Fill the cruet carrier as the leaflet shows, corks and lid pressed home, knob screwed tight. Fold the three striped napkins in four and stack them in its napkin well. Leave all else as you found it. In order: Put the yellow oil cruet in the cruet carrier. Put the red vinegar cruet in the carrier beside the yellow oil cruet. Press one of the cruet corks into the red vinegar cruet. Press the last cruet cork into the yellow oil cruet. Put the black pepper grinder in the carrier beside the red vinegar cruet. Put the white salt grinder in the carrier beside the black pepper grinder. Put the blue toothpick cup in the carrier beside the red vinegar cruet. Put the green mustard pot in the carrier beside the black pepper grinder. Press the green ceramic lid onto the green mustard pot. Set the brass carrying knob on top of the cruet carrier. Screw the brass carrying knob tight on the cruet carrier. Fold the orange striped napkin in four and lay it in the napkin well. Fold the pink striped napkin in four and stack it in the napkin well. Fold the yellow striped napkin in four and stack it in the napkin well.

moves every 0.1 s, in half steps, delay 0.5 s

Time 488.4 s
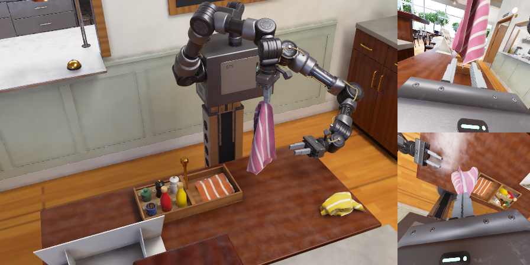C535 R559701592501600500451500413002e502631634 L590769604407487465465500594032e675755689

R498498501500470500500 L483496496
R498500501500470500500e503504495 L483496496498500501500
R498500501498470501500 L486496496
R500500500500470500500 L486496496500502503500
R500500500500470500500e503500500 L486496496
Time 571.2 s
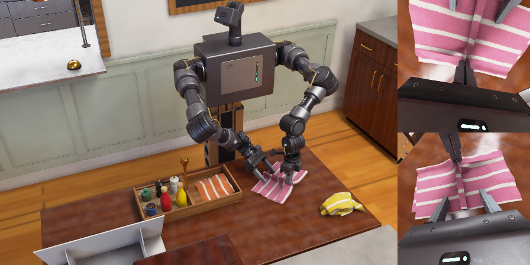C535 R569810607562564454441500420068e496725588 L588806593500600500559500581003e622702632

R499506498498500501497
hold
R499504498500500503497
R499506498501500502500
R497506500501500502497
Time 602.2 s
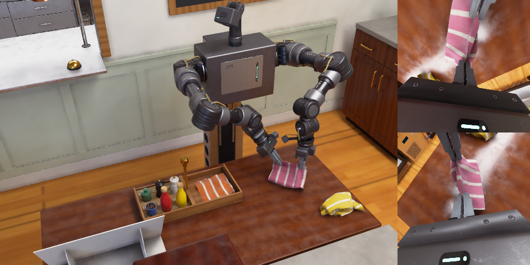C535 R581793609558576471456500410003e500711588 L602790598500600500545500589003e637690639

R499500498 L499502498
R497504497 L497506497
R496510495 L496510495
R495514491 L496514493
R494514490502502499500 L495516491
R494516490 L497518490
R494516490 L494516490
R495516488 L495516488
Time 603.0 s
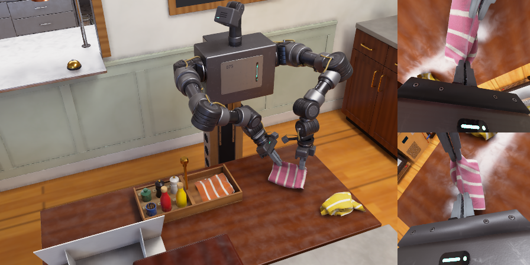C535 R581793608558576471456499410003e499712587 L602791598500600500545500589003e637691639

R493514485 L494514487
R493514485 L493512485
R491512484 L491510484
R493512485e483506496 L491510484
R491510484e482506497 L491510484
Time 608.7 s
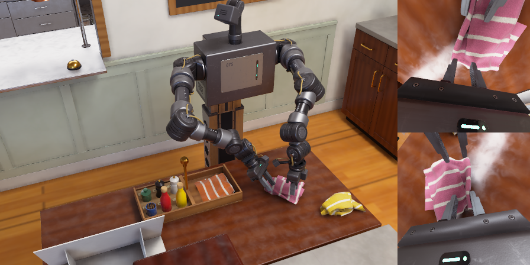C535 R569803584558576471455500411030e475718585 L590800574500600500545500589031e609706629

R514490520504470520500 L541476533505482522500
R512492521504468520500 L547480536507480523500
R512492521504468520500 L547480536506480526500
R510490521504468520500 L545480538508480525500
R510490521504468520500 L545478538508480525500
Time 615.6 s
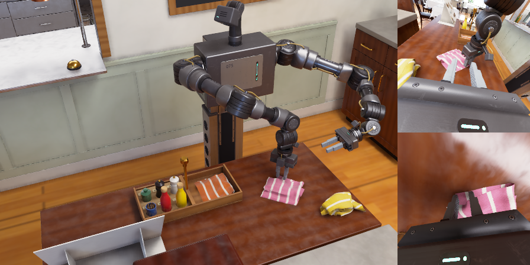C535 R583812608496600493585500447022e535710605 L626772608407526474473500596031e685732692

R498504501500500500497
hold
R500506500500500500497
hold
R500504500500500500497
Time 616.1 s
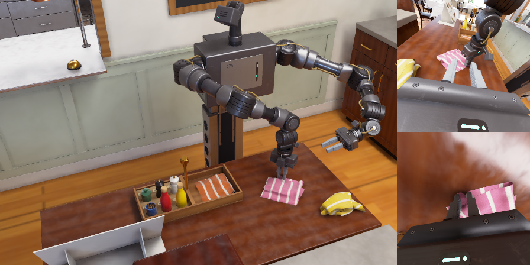C535 R583812608496600492585500447016e535710605 L626772608407526474473500596031e685732692

hold
R499504498500500500497
R499506498
R497506500
hold
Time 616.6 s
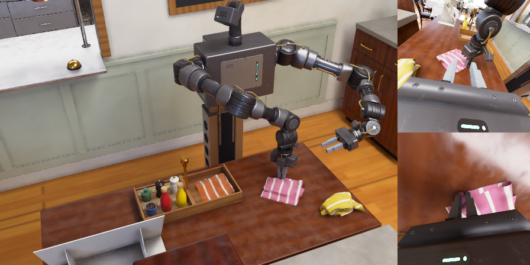C535 R583812608496600492585500447006e535710605 L626772608407526474473500596031e685732692

hold
R499500498
R497498500
R497492500501500502500
R498484501
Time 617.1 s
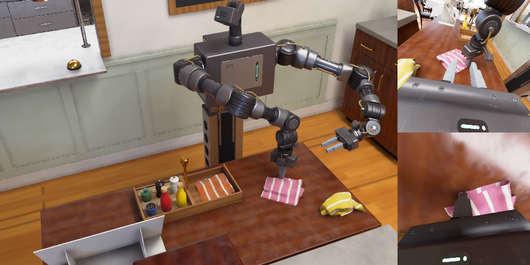C535 R583812608496600492585499447000e535710605 L626772608407526474473500596031e685732692

R500478500 L498500501
R500478500
R500484500
R500490500
hold
hold
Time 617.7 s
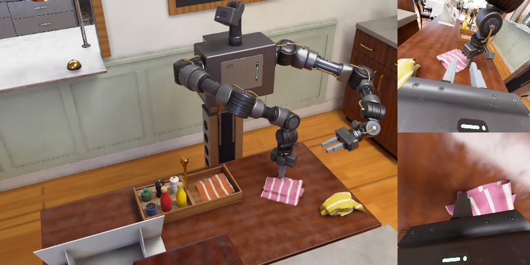C535 R583810608495600493585500447000e534708605 L626772608407526474473500596031e685732692

hold
R498500501498500501540
R498500501498500501540
R500498500500500500540
R500498500500500500529
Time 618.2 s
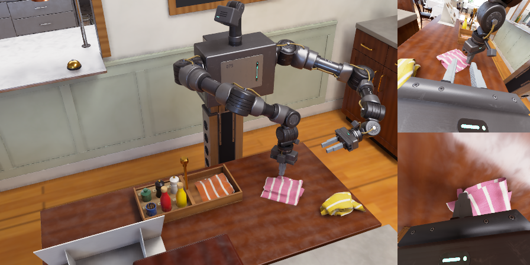C535 R583807608495600493585500447000e534707605 L626772608407526474473500596031e685732692

hold
hold
hold
hold
R500502500502496499500
R500502500503492500500
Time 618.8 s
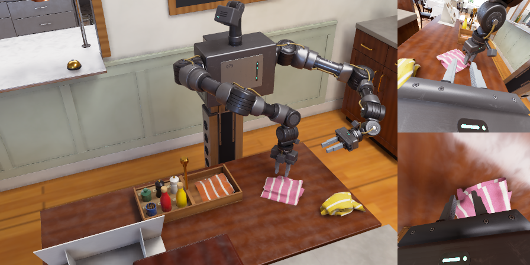C535 R583807608495600492585500447044e535706605 L626772608407526474473500596031e685732692

R501502502504488499500
R504502502506484498500
R504504502505480496500
R503506500505478496500
R504506502505478496500
R503508500506482498500
R503512500
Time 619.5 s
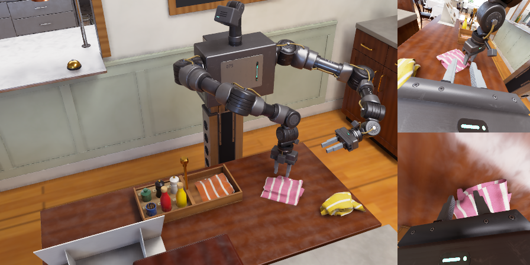C535 R583807608496600494588501452044e534706604 L626772608407526474473500596031e685732692

R500514500502496499500
R498512501500498500500
R498508501
hold
hold
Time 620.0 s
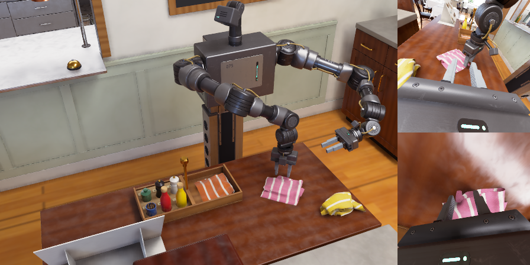C535 R584809608499600498595500467044e533707604 L626772608407526474473500596031e685732692

hold
R500500500
R500502500
R500506500
R500506500
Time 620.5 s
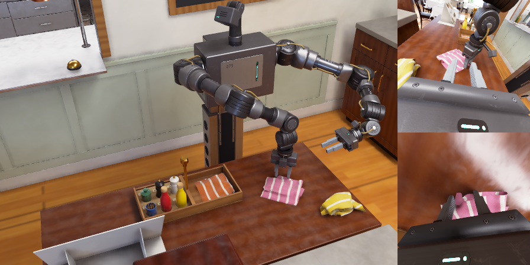C535 R584811609499600498595500469044e533708604 L626772608407526474473500596031e685732692

R500506500
R500504500
R500504500
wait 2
R500506500500500500497
hold
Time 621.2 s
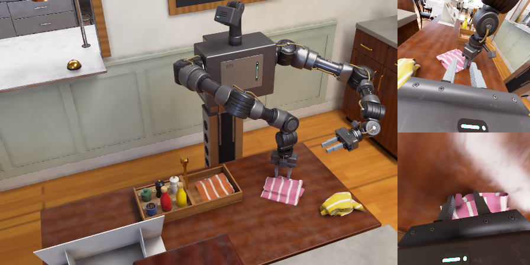C535 R584812609499600498595500469044e533709604 L626772608407526474473500596031e685732692

R497504500501500502497
hold
R497504500501500502497
hold
R497506500500500500497
hold
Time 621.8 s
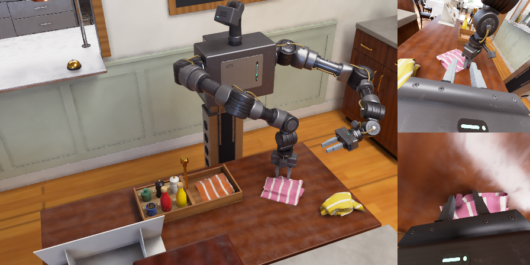C535 R584812609500600498595500469038e533709604 L626772608407526474473500596031e685732692

R498504501501500502497
hold
R500506500501500502497
hold
R497506500500500500497
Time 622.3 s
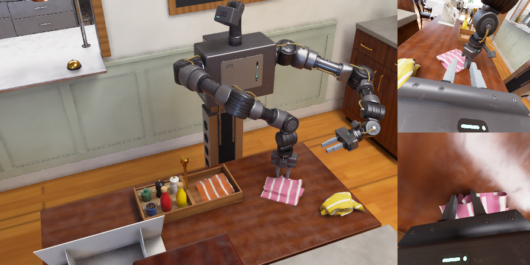C535 R584812608500600498595500469032e533709604 L626772608407526474473500596031e685732692

hold
R497504500500500500497
hold
R498506501501500502497
hold
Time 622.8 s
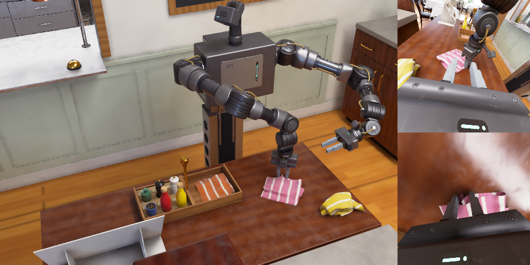C535 R584812608499600498595500469024e533709604 L626772608407526474473500596031e685732692

R498506501501500502497
hold
R497504500500500500497
hold
R497506500500500500497
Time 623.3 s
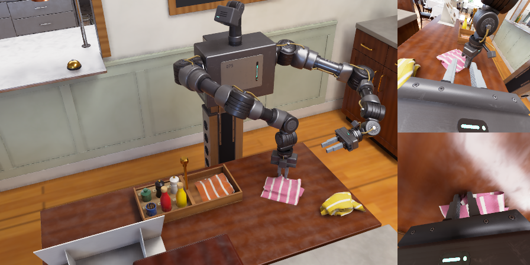C535 R584812608500600498595500469018e533709604 L626772608407526474473500596031e685732692

hold
R498504501500500503497
hold
R498506501
hold
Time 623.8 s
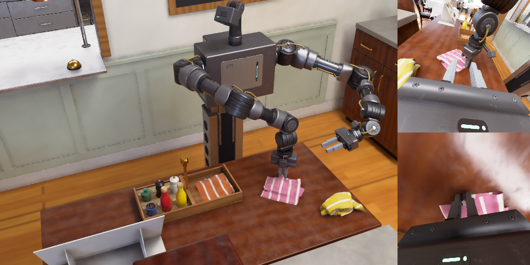C535 R584812608500600498595499469009e533709604 L626772608407526474473500596031e685732692

hold
hold
R499498498500500500497
R497494500
R497482497502500499500
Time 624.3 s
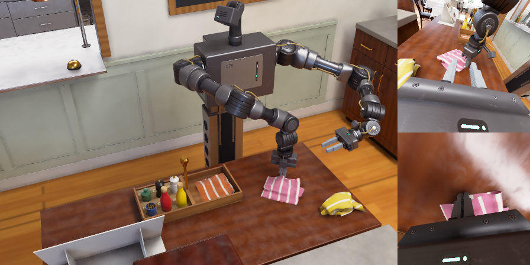C535 R584812608499600498595500469003e533709604 L626772608407526474473500596031e685732692

R496470498503500500506
R495460497
R493460498
R495456494500502500500
R495454494
R492446491502504499500
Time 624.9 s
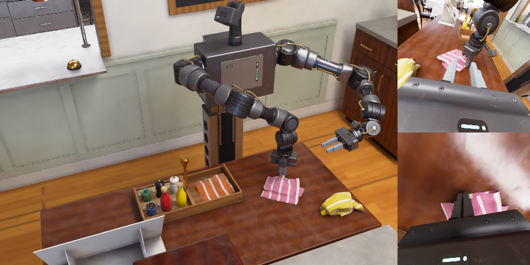C535 R584809608500600498595500469002e532707603 L626772608407526474473500596031e685732692

R489442491
R490438488502504499500
R488436486501504502500
R488436486501506502500
R487434485501506502500
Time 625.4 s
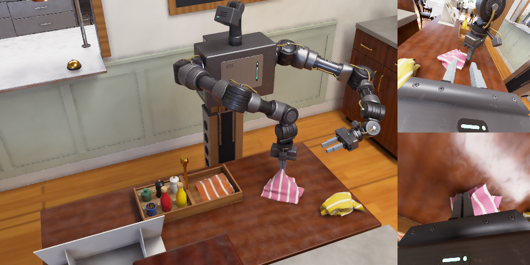C535 R582798607500600499595500467002e529699602 L626772608407526474473500596031e685732692

R488436486502504499500
R490442488502504499500
R492456491
R495470494
R497486497
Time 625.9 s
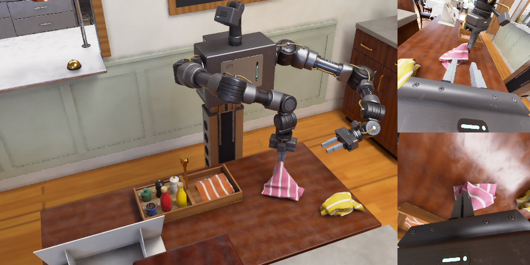C535 R580783603500600500593500464002e524688600 L626772608407526474473500596031e685732692

R499494498
hold
hold
hold
R499490498500504500500 L497500500
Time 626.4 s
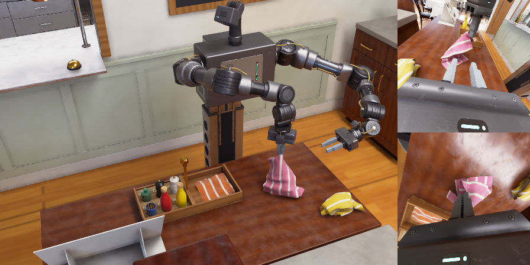C535 R578773602500600500592500462002e520682600 L626772608407526474473500596031e685732692

R495480497500508500500 L492500499500500503500
R489460493500514500500 L483500499497500505500
R485444492500518500500 L477500498496498508500
R481432490500520500500 L473498496496498508500
R481428490500522500500e476440515 L472498498498496510500
R481428490501522502500e476438518 L471498496496496511500
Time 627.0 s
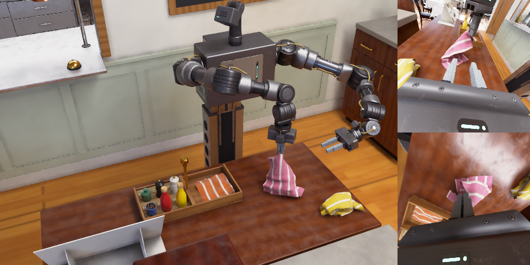C535 R578772601500600500592500460002e519681600 L626772608407525474473500596031e685733692

R481426490501522502500e477442519 L471500496496496511500
R480426488500522500500e476442521 L471500496496498511500
R478428487500522500500e475442524 L471500496496498511500
R478428487500524500500e478446524 L471498496496496511500
R481428490500524500500e481450527 L472500498496496511500
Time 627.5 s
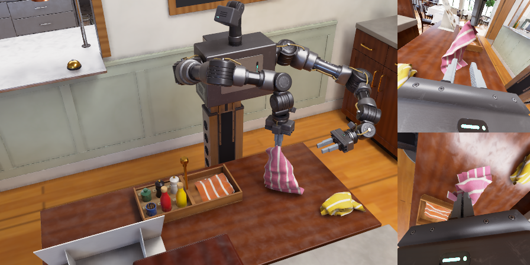C535 R574756599500600500584500445002e514669602 L620772608406518471471500596031e683738694

R481426490498524501500e480446532 L473500499496496511500
R481426490498522501500e483450533 L473500499496498511500
R481426490500524500500e483454533 L473498496495496510500
R481428490500528500500e484454537 L471500496495496510500
R481428490500532500500e487456537 L471500496496496511500
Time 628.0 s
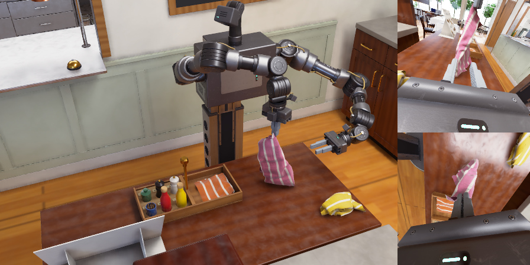C535 R569739596500600501572500430002e508656608 L613772607405508469469501595031e681745695

R482426494500534500500e491460536 L472498498496498511500
R482426494500534500500e494460542 L472500498498498510500
R482426494500534500500e496460545 L473498496498496510500
R481428493500532500500e500462547 L473500496496496511500
R482432494500530500500e503466547 L475498498495498510500
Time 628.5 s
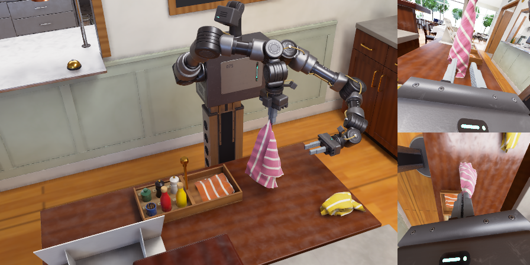C535 R564721594500600500555500416002e504645616 L606772606406499466466501594031e679752696

R486448496500524500500e507474539 L479500500496498508500
R492466496500516500500 L487500498
R496484498500510500500 L494502500
hold
hold
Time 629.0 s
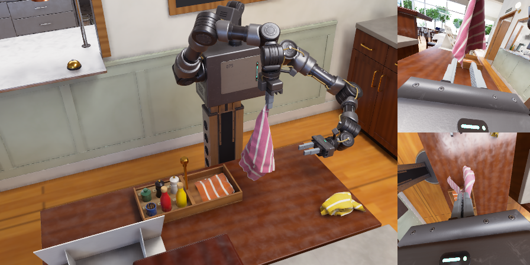C535 R560704592500600500530500405002e503636626 L600772606407490464464500593031e675758696

hold
hold
hold
hold
hold
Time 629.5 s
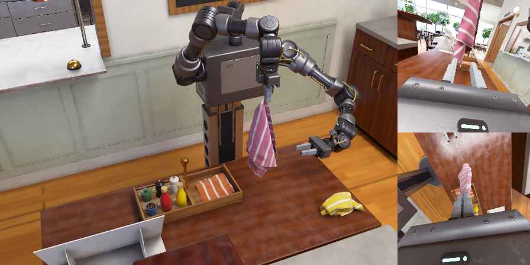C535 R559699592501600500522500403002e503634629 L598772605408488464463500593031e674759696

hold
hold
hold
hold
hold
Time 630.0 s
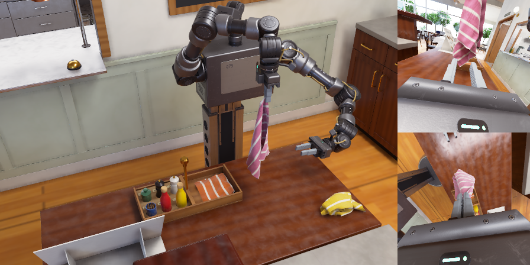C535 R559700592501600500522500403002e503634629 L598772605408488464463500593031e674759696

hold
hold
hold
hold
hold
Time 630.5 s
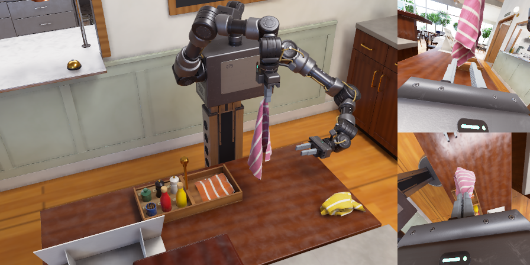C535 R559700592501600500522500403002e503634629 L598772605408488464463500593031e674759696

hold
hold
hold
hold
hold
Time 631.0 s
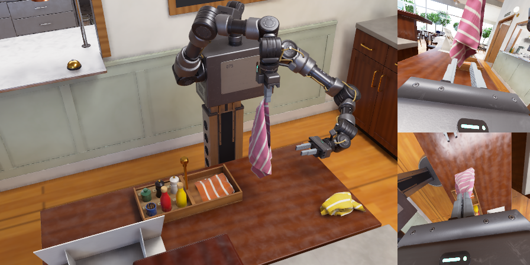C535 R559700592501600500522500403002e503634629 L598772605408488464463500593031e674759696

hold
hold
hold
hold
hold
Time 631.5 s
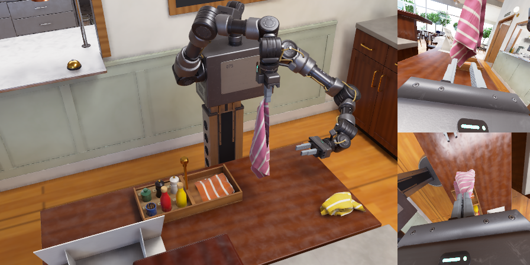C535 R559700592501600500522500403002e503634629 L598772605408488464463500593031e674759696

hold
hold
hold
hold
hold
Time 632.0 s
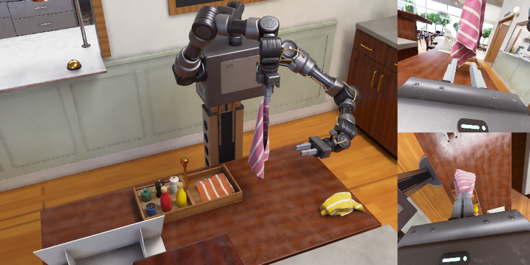C535 R559700592501600500522500403002e503634629 L598772605408488464463500593031e674759696

hold
hold
hold
hold
hold
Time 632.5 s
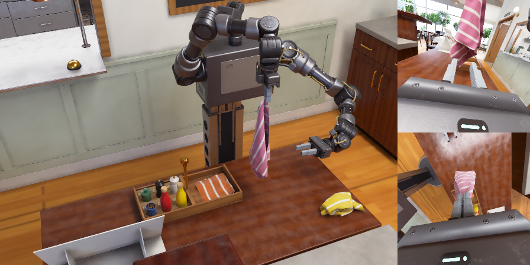C535 R559700592501600500522500403002e503634629 L598772605408488464463500593031e674759696

R500500500500504500500 L497498500
R500500500500508500500
R500500500500516500500 L496496498
R498498501500524500500 L496496498
R498498501500528500500 L493494498498502501500
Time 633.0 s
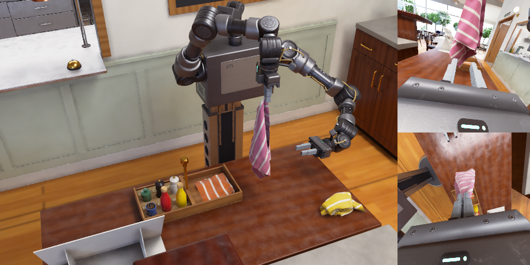C535 R559700592501600500522500403002e503634629 L598772605408488464463500593031e674759696

R500500500500530500500e502496506 L492494499
R500500500501530502500 L490494498
R498500501500532500500 L493496498
R498500501500532500500 L493494498
R499500498500532500500e498498501 L493494498501500502500
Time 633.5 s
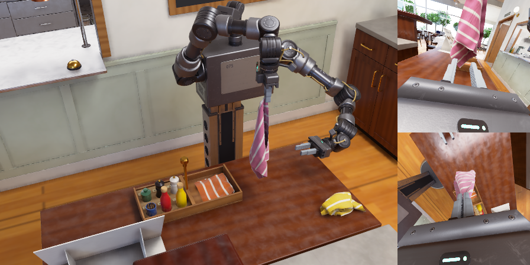C535 R559699592501600500508500400002e503634629 L597771605408488464464500593031e674759695

R499500498500530500500 L492494496
R500498500498530501500 L493496498
R500500503500530500500 L494494500498500501500
R501500502500530500500e501498504 L492494499
R500500500500530500500 L493496498498502501500
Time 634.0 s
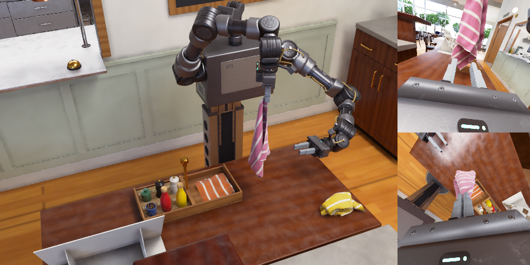C535 R559700592500600501482501402002e504634629 L595769604407487464464500593031e673760694

R499498498500532500500 L492496496
R500498500500532500500 L493494498
R500500500500532500500e499500498 L492494499
R500500500500530500500 L493494498
R498500501500530500500 L493494498
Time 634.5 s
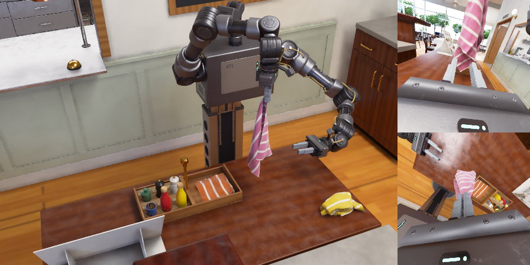C535 R559700592500600500459500409002e504634630 L594768604407486465464500593031e673760694

R498500501500530500500e499500498 L493494498500500503500
R500500500500532500500 L493494498
R500500500500532500500e498494507 L493496498
R500500500500530500500 L493494498
R498498501500530500500 L493494498
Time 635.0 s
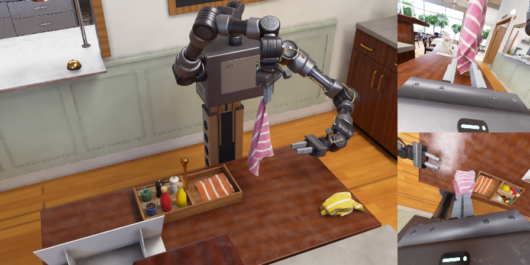C535 R559699592500600500436500423002e504634629 L592767603407486465465501594031e672760693

R498498501500530500500 L493494498498502501500
R500500500500532500500e500498503 L493494498
R500502500500530500500 L492496496
R500500500500530500500 L493494498
R498498501500530500500 L492494499
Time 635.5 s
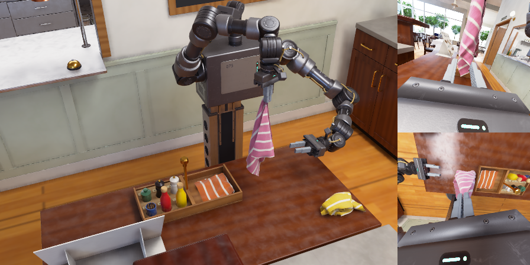C535 R559699592500600500419500442002e504634629 L590766603407485465465500594031e671761692

R500498500500532500500e501500502 L493494498
R500500500500532500500 L492494496
R500500500500530500500 L493494498
R500500500500530500500 L493494498500502503500
R500500500500530500500e500498506 L493494498
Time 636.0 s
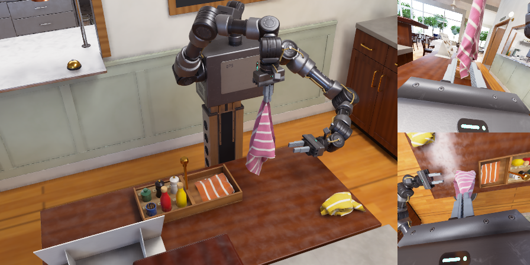C535 R559699592500600500407500464002e504634629 L589765603407484466466500594031e671761691

R499500498500528500500 L493496498
R498500501500522500500 L494496500
R498500501500514500500
R498500501500508500500
hold
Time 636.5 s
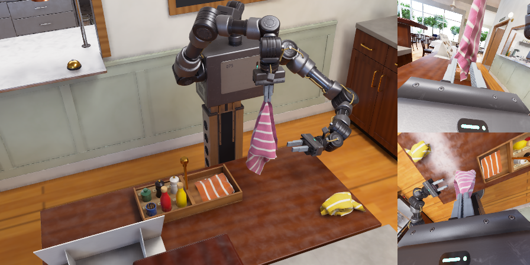C535 R559699592500600500401500489002e504634629 L587763602407483467467500594031e670762689

hold
hold
hold
hold
hold
